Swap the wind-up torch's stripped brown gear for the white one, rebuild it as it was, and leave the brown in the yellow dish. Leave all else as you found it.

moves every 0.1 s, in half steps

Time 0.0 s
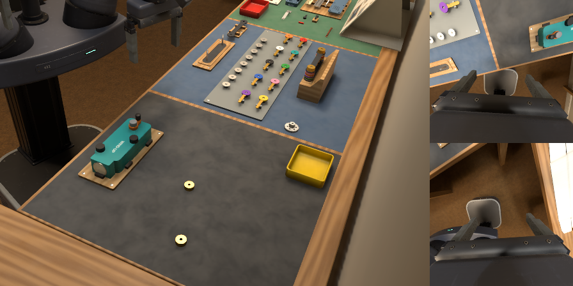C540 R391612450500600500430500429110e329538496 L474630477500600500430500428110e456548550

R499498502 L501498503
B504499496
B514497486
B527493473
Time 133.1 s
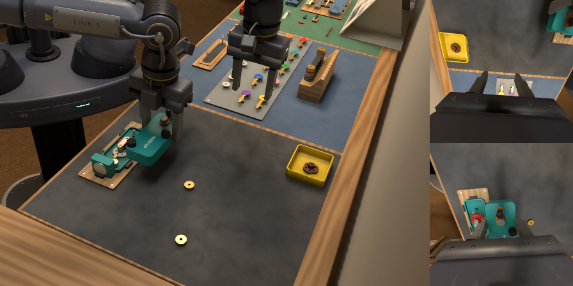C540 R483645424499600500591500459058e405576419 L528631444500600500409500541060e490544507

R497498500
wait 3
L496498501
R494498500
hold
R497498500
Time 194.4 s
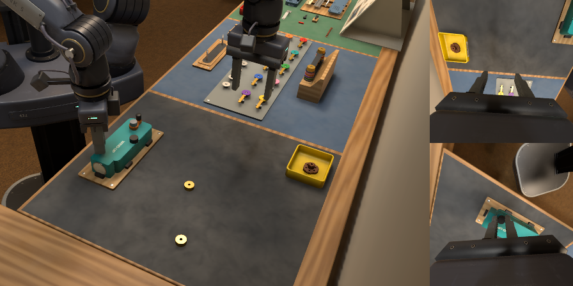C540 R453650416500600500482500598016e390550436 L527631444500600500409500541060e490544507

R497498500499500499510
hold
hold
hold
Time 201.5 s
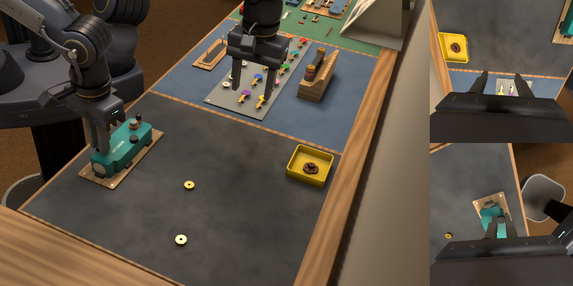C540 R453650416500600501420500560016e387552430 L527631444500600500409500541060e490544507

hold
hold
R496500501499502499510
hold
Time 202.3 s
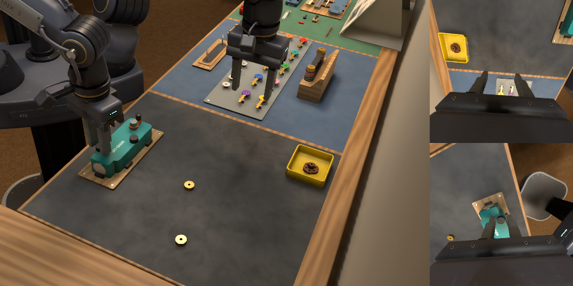C540 R453650416501600500423500564026e386552431 L527631444500600500409500541060e490544507

R497484500
R494458500
R477438497500500500534
R452432494
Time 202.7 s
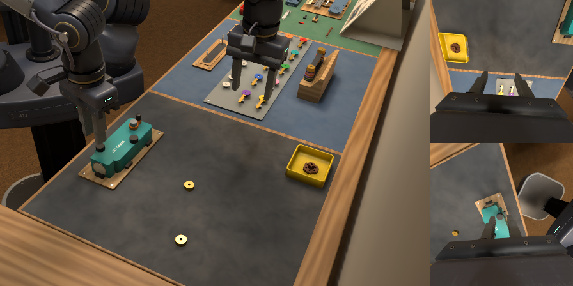C540 R450641415500600500423500564026e383549432 L527631444500600500409500541060e490544507

R428438489
R412448487
R411458486
R414460486
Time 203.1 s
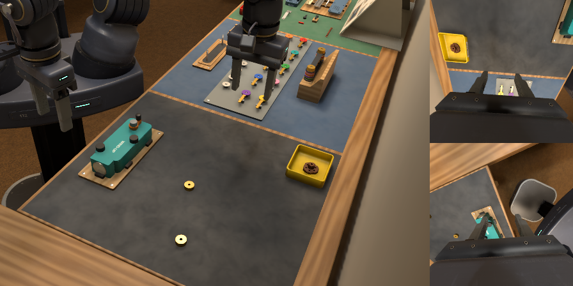C540 R435632413501600500423500564060e366542437 L527631444500600500409500541060e490544507

R425464489
R442472492
R465484495
R484494498
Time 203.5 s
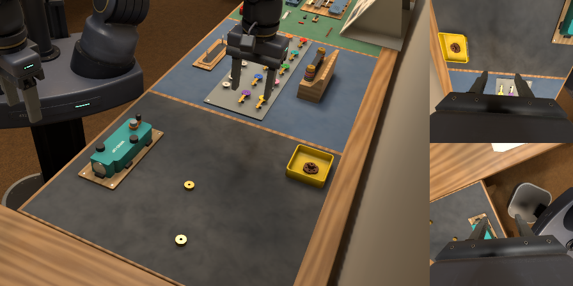C540 R423626411500600500423500564060e356540441 L527631444500600500409500541060e490544507

hold
hold
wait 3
R500500503
hold
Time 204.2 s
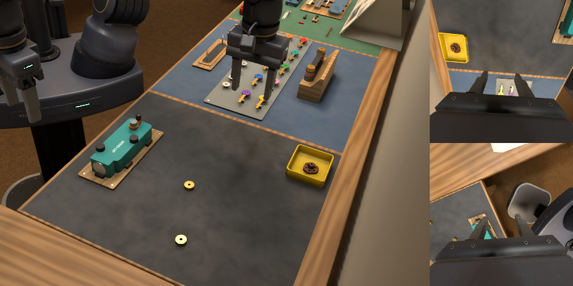C540 R423626411500600500423500564060e356539441 L527631444500600500409500541060e490544507

hold
hold
hold
hold
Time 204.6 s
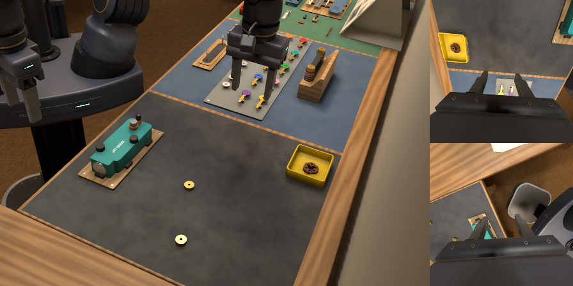C540 R423626411500600500423500564060e356539441 L527631444500600500409500541060e490544507

hold
hold
hold
hold
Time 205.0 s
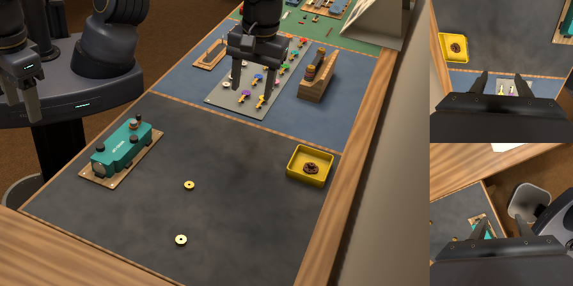C540 R423626411500600500423500564060e356539441 L527631444500600500409500541060e490544507

done
